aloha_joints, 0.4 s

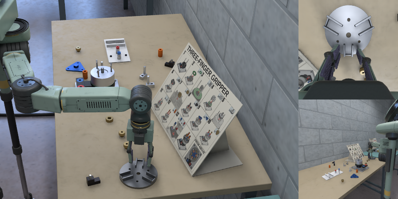R joints 71 96 -88 73 -85 94 -88, 736 -349 34, 0 0 -100, -100 1 0, 48. Torso joints 619. Base. Camera 825 -1555 1139, -4 81 -58, 100 7 3
[1.240, 1.669, -1.533, 1.271, -1.486, 1.634, -1.530, 0.40, 0.619, 0.000, 0.000, 0.000]

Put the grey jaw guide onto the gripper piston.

[1.241, 1.662, -1.538, 1.273, -1.491, 1.626, -1.529, 0.40, 0.619, 0.000, 0.000, 0.000]
